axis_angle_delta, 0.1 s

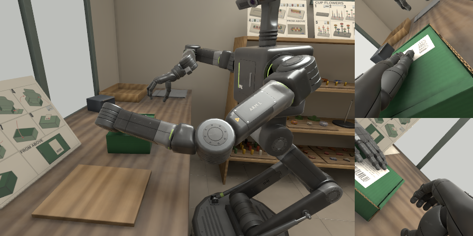R 452 -162 921, 24 3 -97, 96 10 24, 49, tips 14 14 124, 21 79 125, 4 79 125, -12 79 121, -28 81 109. L 579 56 808, 2 -31 -95, -1 95 -31, 31, tips 55 -104 74, 27 -145 95, 5 -155 100, -19 -146 96, -40 -123 85. Base. Camera 454 762 1167, -10 -93 -35, -99 10 4

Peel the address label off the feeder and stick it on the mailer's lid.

right position: 0.1 0.0 0.0; rotation: -0.66 0.73 -0.18 0.1; gripper: 5.0; thumb: 0.0 0.0 0.0; index: 0.0 0.0 0.0; middle: 0.0 0.0 0.0; ring: 0.0 0.0 0.0; little: 0.0 0.0 0.0
left position: 0.2 2.4 -0.9; rotation: 0.85 0.35 0.38 2.8; gripper: 1.6; thumb: 0.0 0.0 0.1; index: 0.0 0.2 0.2; middle: -0.6 1.6 1.5; ring: -0.1 0.4 0.5; little: 0.0 0.0 0.0
base: 0.0 0.0 0.0
